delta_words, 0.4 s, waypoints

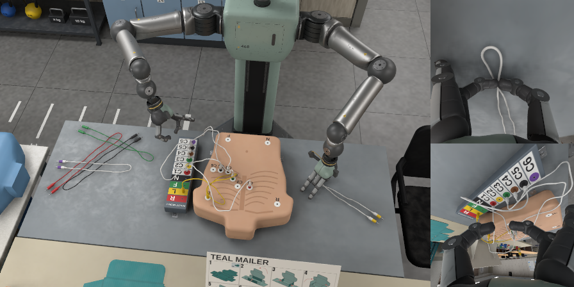R -198 1393 1066, 38 87 -31, 66 -2 75, 22, tips 0 -21 129, 23 102 129, 0 19 131, -23 102 129. L 421 1571 942, -2 100 -8, 80 6 59, 0, tips 0 2 127, 23 -94 137, 0 -13 128, -23 -92 138. Base. Camera 1571, -2 81 59, 100 2 0

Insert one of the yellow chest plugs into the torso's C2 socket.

R right 1 near 1 open 1t500500500i500500500m500500500r500500500 L right 4 up 30 tipaway 1 tipright 1t500491494i500505503m500516492r500505503 B500500500
